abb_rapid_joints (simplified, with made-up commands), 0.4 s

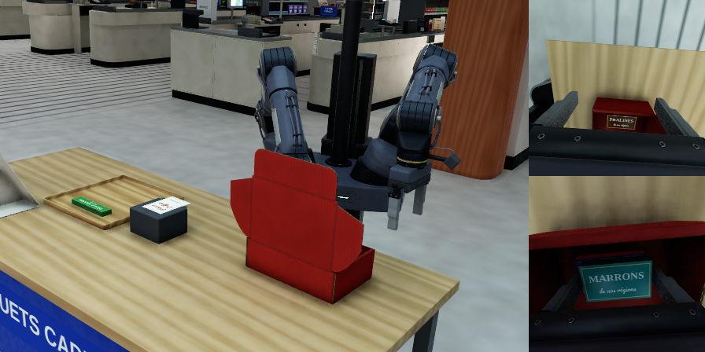R joints -27 62 -11 80 -12 46 -38, 524 -9 37, 0 0 -100, -93 36 0, 98. L joints -2 45 -5 58 -18 77 -109, 607 270 215, 0 3 -100, 93 -36 -1, 110. Torso joints 531. Base. Camera 1849 322 702, -90 -28 -32, -31 95 5
T_ROB_R: MoveAbsJ [-27.1,62.4,-10.6,79.6,-12.4,46.5,-38.3], v10, fine, tool0;
T_ROB_R: g_MoveTo 98.3;
T_ROB_L: MoveAbsJ [-2.1,45.0,-5.1,57.9,-18.4,76.9,-108.6], v10, fine, tool0;
T_ROB_L: g_MoveTo 110.0;
Set_torso [530.7];
Set_base [0.0,0.0,0.0];

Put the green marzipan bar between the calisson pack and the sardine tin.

T_ROB_R: MoveAbsJ [-27.7,50.6,-10.5,84.0,-12.9,53.6,-40.1], v300, fine, tool0;
